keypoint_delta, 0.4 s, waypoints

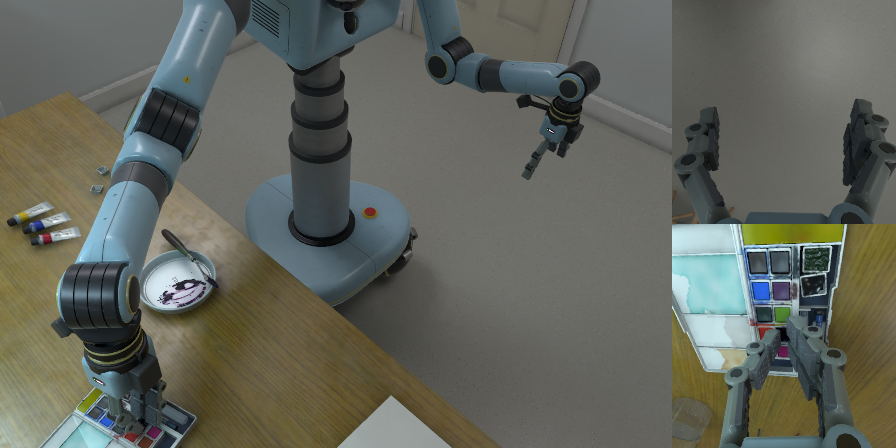R -251 734 365, -1 99 -12, 48 11 87, 8. L 475 882 1063, -6 100 6, 71 0 70, 104. Camera 1505, 0 71 70, 100 0 0

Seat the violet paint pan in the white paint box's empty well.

R499459500479496463521505539 L500500500
